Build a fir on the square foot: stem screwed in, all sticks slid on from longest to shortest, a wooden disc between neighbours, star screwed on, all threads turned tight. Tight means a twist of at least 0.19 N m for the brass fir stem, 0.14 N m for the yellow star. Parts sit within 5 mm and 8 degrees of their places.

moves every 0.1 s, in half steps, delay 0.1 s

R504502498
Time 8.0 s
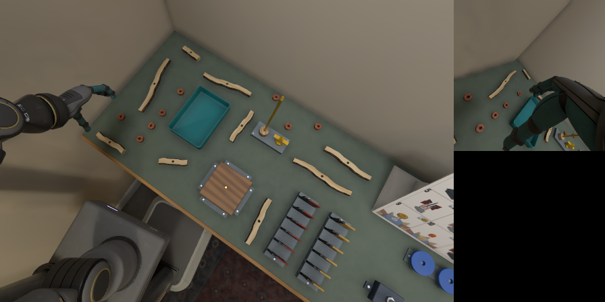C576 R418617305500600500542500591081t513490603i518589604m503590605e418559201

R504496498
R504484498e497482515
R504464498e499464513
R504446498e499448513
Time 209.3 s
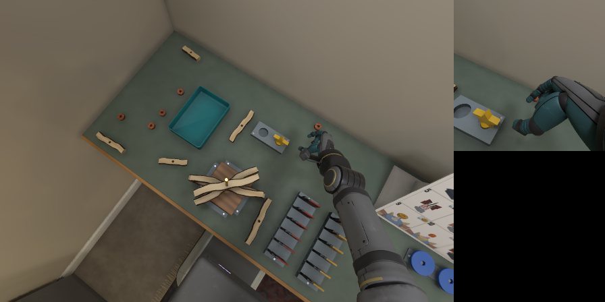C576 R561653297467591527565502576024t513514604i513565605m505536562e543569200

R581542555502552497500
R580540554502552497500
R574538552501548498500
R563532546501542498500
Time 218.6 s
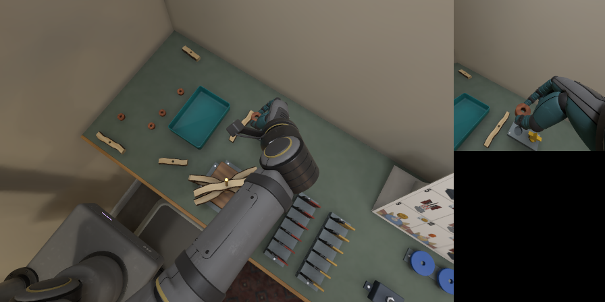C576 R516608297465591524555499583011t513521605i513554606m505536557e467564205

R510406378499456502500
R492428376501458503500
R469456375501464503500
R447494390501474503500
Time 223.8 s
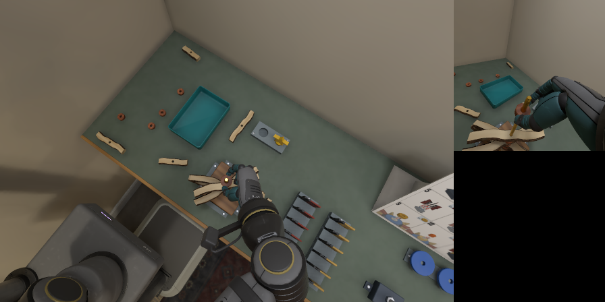C576 R498612262458590511525499597012t514521605i513554605m505536557e455555184

R504608500
R504600500
R504584500t500508499
R502566501t500509498i501493498m500500499
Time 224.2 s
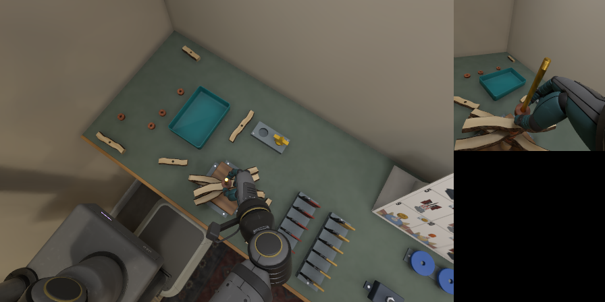C576 R498628262458590511525499597012t514521605i513554605m505536557e461559182

R502548501t499507499i500495499
R502532501t499505499i500496499
Rt500502500i500499500m500500501
R504510500t501499500i501500500m500500501
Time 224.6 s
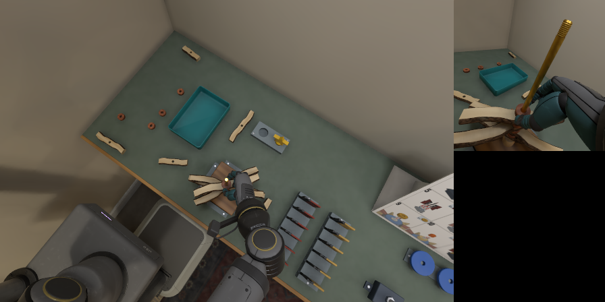C576 R498635262458590511525499597012t513521605i513554606m505536557e464562182

Rt501499500i501501500
Rt500498500i500502500
Rt500498500i500503500
Rt500495500i500507500m500500501
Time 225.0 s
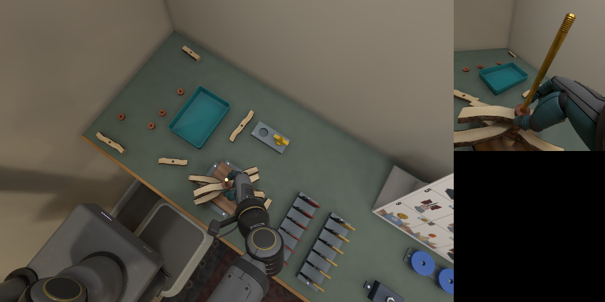C576 R498636262458590511525499597015t514519605i513556606m505536557e464563182

Rt500494500i500509500m500500502
Rt499496499
Rm500500503
Rm500500503
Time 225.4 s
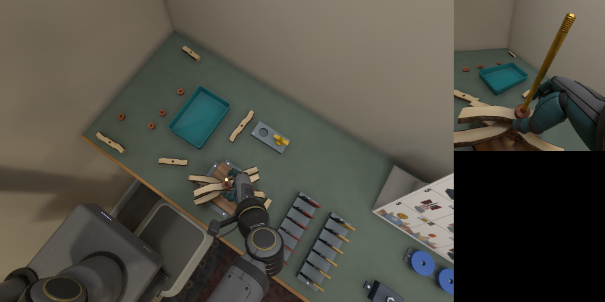C576 R498636262458590511525499597024t513514605i513564606m505536559e464563182

hold
hold
Rm500500501
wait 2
R517486496
R533470493500502500500
R557462482500508500500
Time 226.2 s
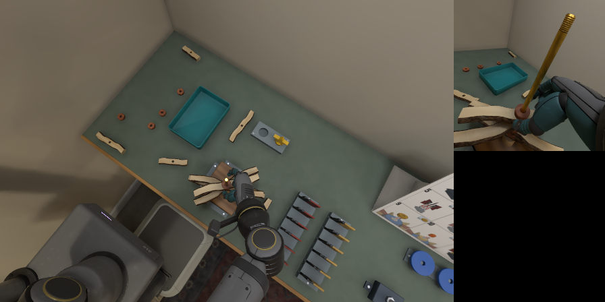C576 R498635262458590511525499597024t513514604i513565606m505536562e464563182

R571468474500516500500e494496501
R564488467500530500500e487490491
R546512465500540500500
R530528465500548500500
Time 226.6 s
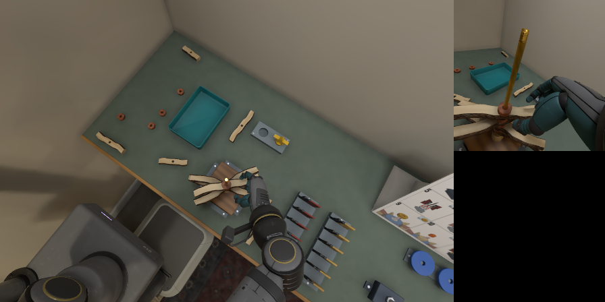C576 R507630259459590514531499595024t513514604i513565606m505536562e464563182

R520538465500552500500
R517540466500554500500
R516542465500554500500
R516540465500554500500
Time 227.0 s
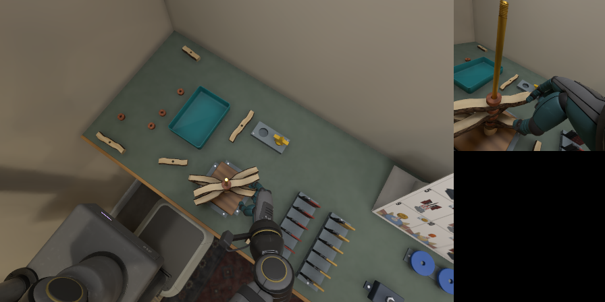C576 R511634254464590524555499583024t513514604i513565606m505536562e460561178

R516542465500554500500
R514540466498556499500
R514542466497554501500
R514540466499554502500
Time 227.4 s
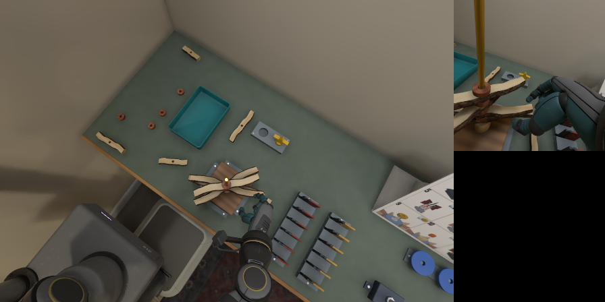C576 R513640249473590534577499564024t513514604i513565606m505536562e456558176

R514542466500554500500
R514542466500554500500
R513542468500554500500
R513542468500554500500
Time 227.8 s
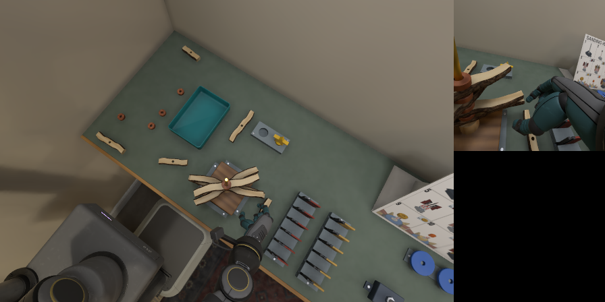C576 R515646244483590540592500539024t513514604i513565606m505536562e454557174

R513542468500554500500
R513540468498554499500
R513540468497554501500
R515540469497554501500
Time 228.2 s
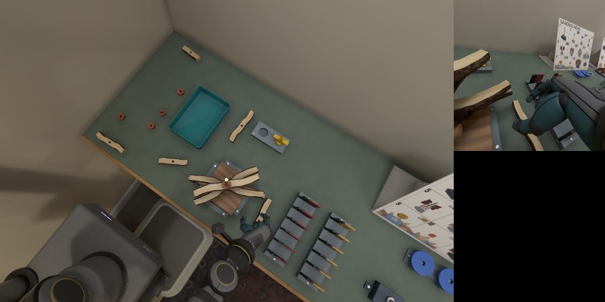C576 R517652239495590543599500512024t513514604i513565606m505536562e455559173

R515542469499554502500
R514542471500554500500
R512542470500554500500
R513538473500550500500e528520511
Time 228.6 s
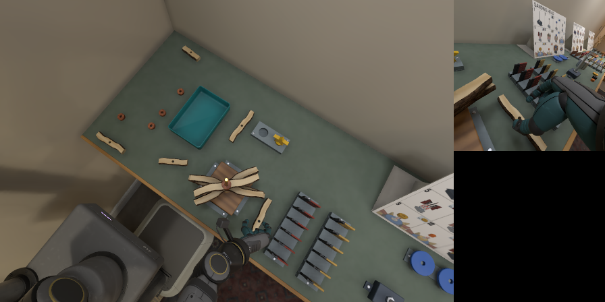C576 R519658234507590542598500483024t513514604i513565606m505536562e458561174

R512534474500546500500e526520512
R510528480499536502500e521516511
R506522487497526501500
R504514493
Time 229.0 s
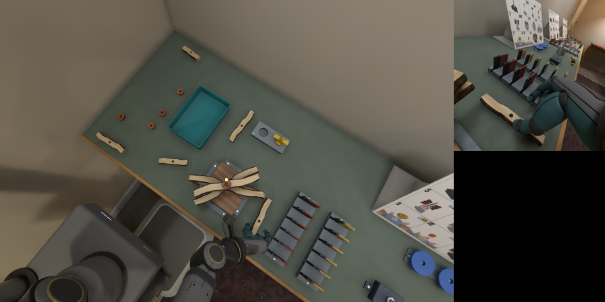C576 R521663230517590539591501459024t513514604i513565606m505536562e462565174

hold
R503506499500502500500
hold
hold
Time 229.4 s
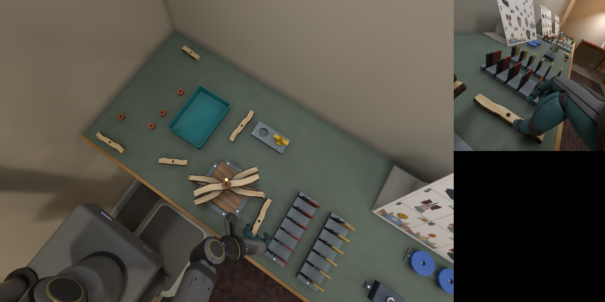C576 R521665229520591537588500453024t513514604i513565606m505536562e464566175

hold
R504502500
R504506500
R509520508500504500500
R512540515500508500500
R515556521500510500500
R514564523500510500500
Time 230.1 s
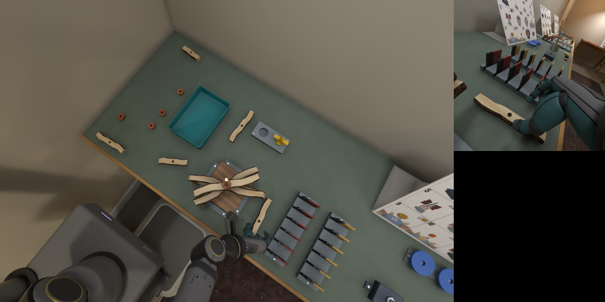C576 R521667230520591537588500452024t513514604i513565606m505536562e466568176

R511560519
R509550513
R506534506
hold
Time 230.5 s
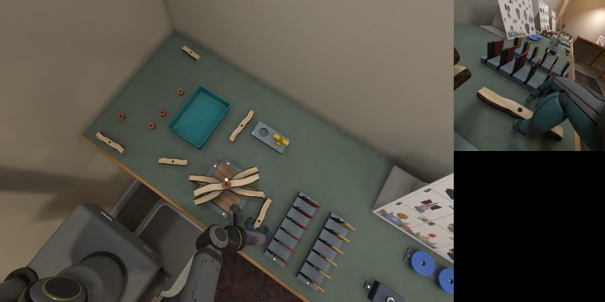C576 R523675233522591536586500448024t513514604i513565606m505536562e473576178

hold
Rt500502500i500496499
Rt500505500i500494499
hold
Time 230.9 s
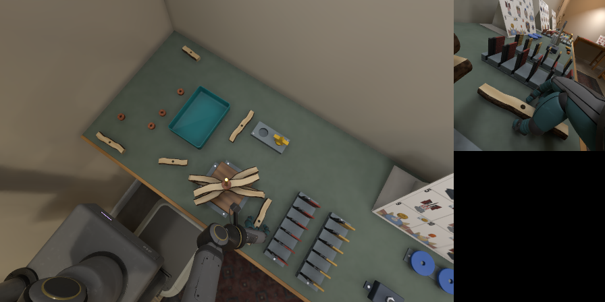C576 R523677233522591536585500448024t513514604i513564606m505536562e474578179

Rt500504500i500496500
Rt500503500i500497500
Rt499503500i499497500
Rt499503500i499497500
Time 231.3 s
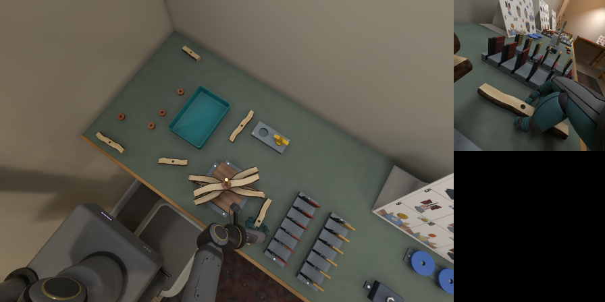C576 R523677233522591536585500448016t513519604i513558605m505536562e474578179

Rt500504500i500497500
Rt500504500i500496500
Rt500504500i500496500
Rt500501500i500496500
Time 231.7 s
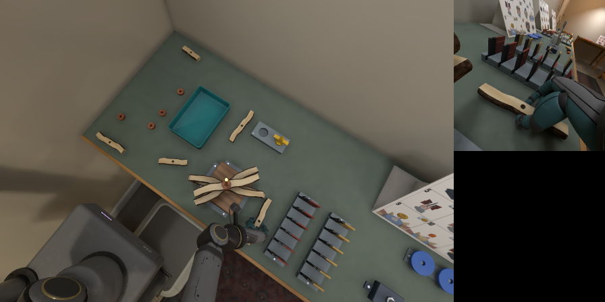C576 R523677233522591536585500448010t513523604i513555605m505536562e474578179

Rt500504499i501496499m500500499
Rt501511497i502490497m500500498
Rt501516495i502486495m500500497
hold
Rt501516495i502485495m500500497
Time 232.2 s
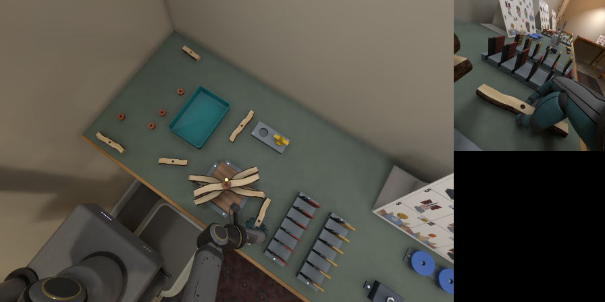C576 R523677233522591536585500448008t513524604i513553605m505536561e474578179

hold
Rm500500497
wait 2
Rm500500497
hold
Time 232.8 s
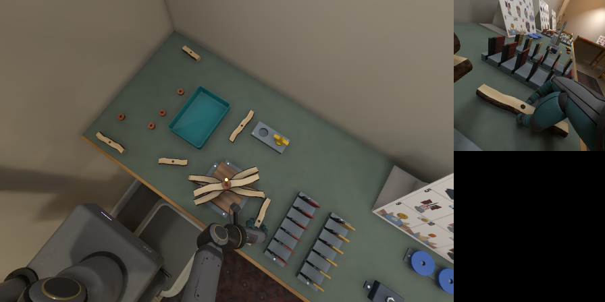C576 R523677233522591536585500448007t512525604i513553605m506537556e474578179

R503504499
hold
Rt502515495m500501499
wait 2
R503484499e490482501
R502460501e478464500
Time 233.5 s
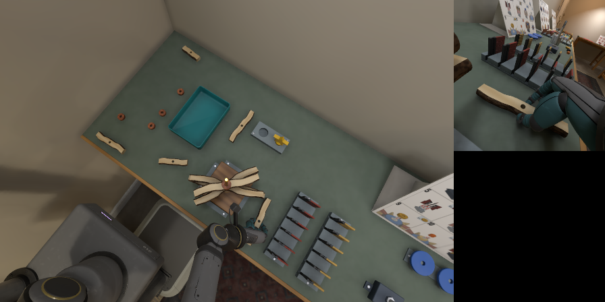C576 R523677233522591536585500448008t513525604i513553605m506538553e474578179

R508426505e462436504
R517400511500498500500e448418514
R531382522500494500500e438410522
R542374534500490500500e437414528
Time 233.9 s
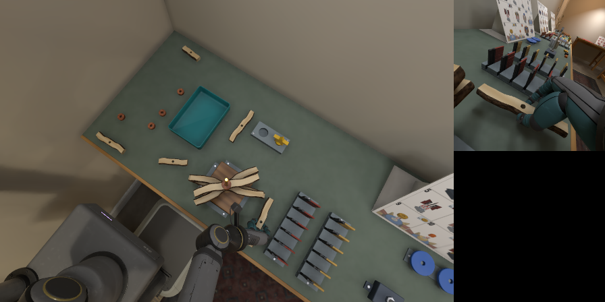C576 R524668234522591536585500448008t513525604i513553605m506538553e469571178

R549368541502488501500e439424532
R553366546502486501500e443436533
R555366547502486501500e451448528
R555366547500486500500e463462521
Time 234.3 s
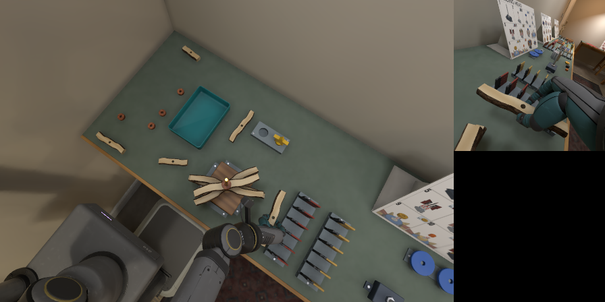C576 R530648239520591537588500453008t513525604i513553605m506538553e461560182

R557366548500486500500
R556366546500486500500
R556366546502484501500
R556366546502484501500
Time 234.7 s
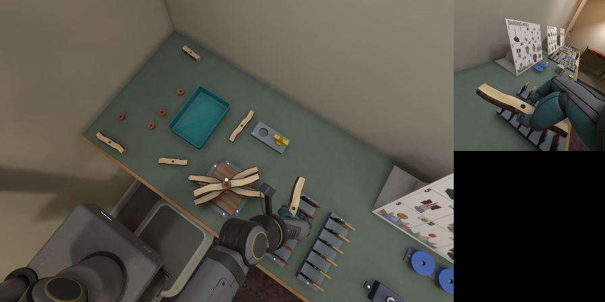C576 R539627246517591538591500459008t513525604i513553605m506538553e458557183

R552364545500484500500
R545366541500480500500
R522374528501472498500
R492390512501462498500
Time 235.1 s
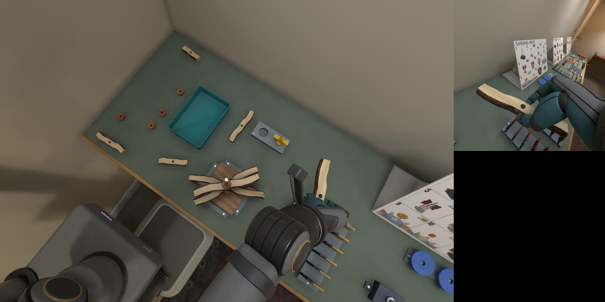C576 R546606253514591540594500467008t513525604i513553605m506538553e461559185

R459422490501454498500
R432452473500450500500
R418478464500448500500
R412494463500448500500
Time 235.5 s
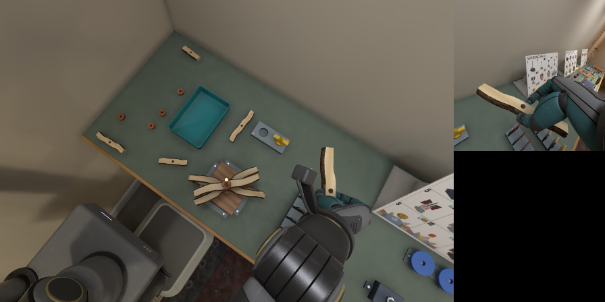C576 R542592254505591542599500488008t513525604i513553605m506538553e459559179

R419500467500446500500
R429502471502446501500
R442502479502446501500
R453502484501446503500
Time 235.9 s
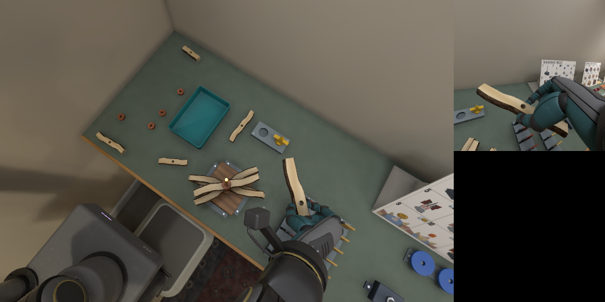C576 R528591249494591542599499516008t513525604i513553605m506538553e454562166

R463504491499446502500
R467504496499446502500
R471504498500446500500
R470504502502448501500
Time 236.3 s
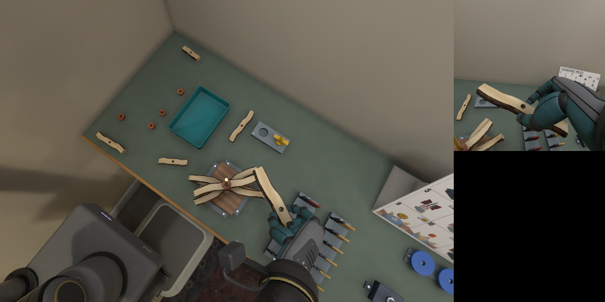C576 R520591247482591538590500543008t513525604i513553605m506538553e457571159

R461510520502450501500
R450518541500456500500
R443526563500468500500
R442530572
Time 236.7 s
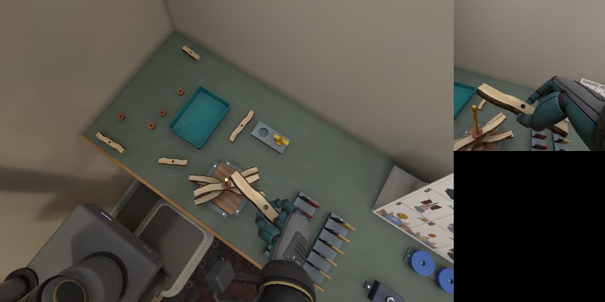C576 R514592249472590533576500565008t513525604i513553605m506538553e461578158

R453528565
R466522549e495474516
R482514529
hold
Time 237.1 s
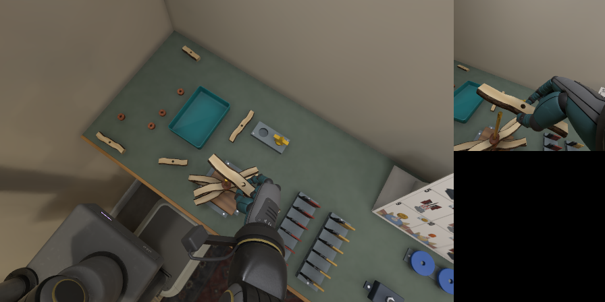C576 R506596259470591530570500571008t513525604i513553605m506538553e463578160

hold
hold
R504502500
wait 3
R494502501
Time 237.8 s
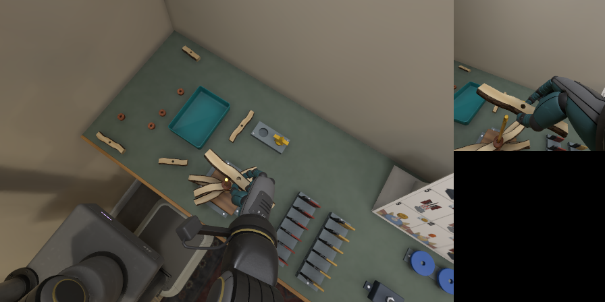C576 R504596260470590530570500571008t513525604i513553605m506538553e463577161

R483502501
R476504501
R473506502
R478510500
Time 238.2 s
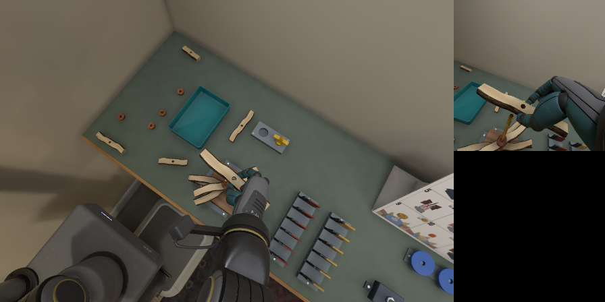C576 R501596261470591530571500571008t513525604i513553605m506538553e462576160

R486512500
R493514500
R500514500
R503514499
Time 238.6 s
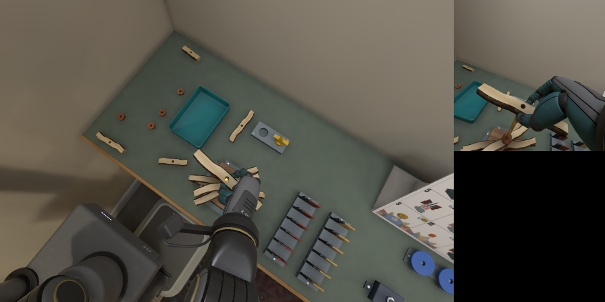C576 R498598261470591530570499571008t513525604i513553605m506538553e460576158

R504514500
hold
hold
hold
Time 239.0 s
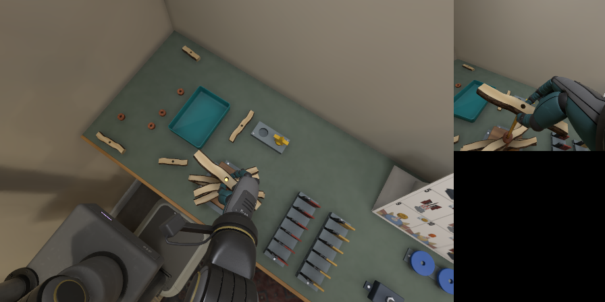C576 R498600261470590530570500571008t513525604i513553605m506538553e460577158

hold
R503508499
R503514499
R503520499
R506520499
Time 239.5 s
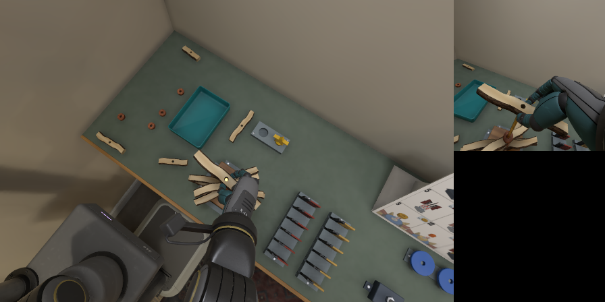C576 R498601261470590530570500571008t513525604i513553605m506538553e460577158

R506516499
hold
hold
hold
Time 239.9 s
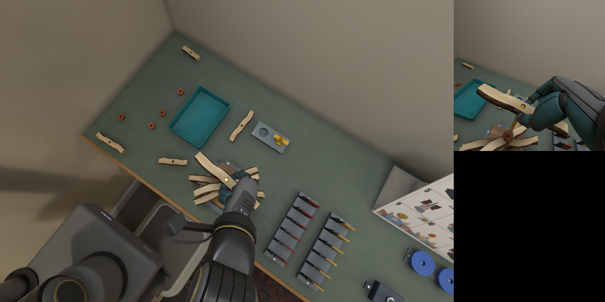C576 R498603261470590530570500571008t513525604i513553605m506538553e461578157

hold
R503506499t502514496i503484494m500500499
R503522499
R503544499
R504574500e497498498
R504600500e499502497
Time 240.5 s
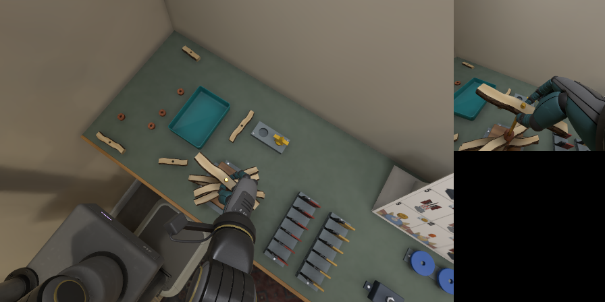C576 R498605261470590530570500571008t513525604i513553605m506538552e461579157

R504614500e501504498
R503616499e504506500
R503602499
R503582499
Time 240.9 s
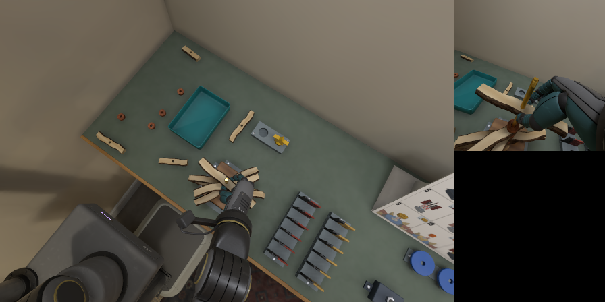C576 R499621261470590530570500571008t513524604i514552605m506538552e461582156

R503558499
R503538499t501511497i501489496
R503522499t500504499i500496499
Rt500499500i500501500
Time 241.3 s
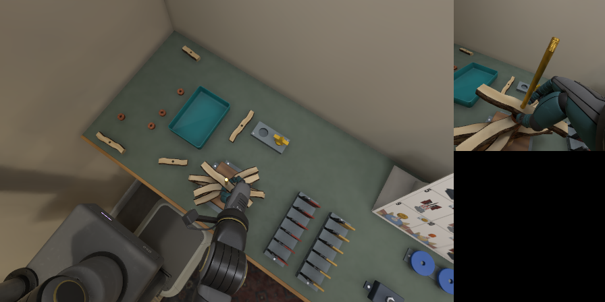C576 R498632261470590530570500571008t513524604i513552605m506538552e462584155

Rt500499500i501501500
Rt500498500i501502500
Rt500498500i500502500
Rt500494500i500506500m500500502
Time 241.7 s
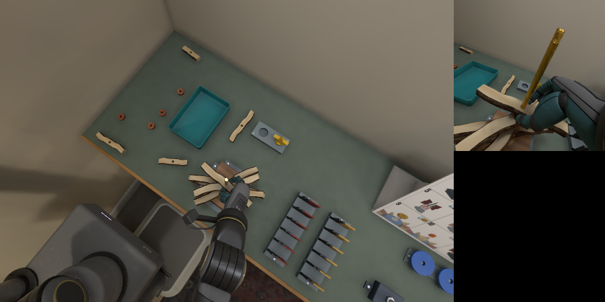C576 R498633261470590530570500571011t513523604i513555605m506538552e462584155

Rt500492500i499509500m500499505
Rm500499507
Rm500499506
Rm500500505
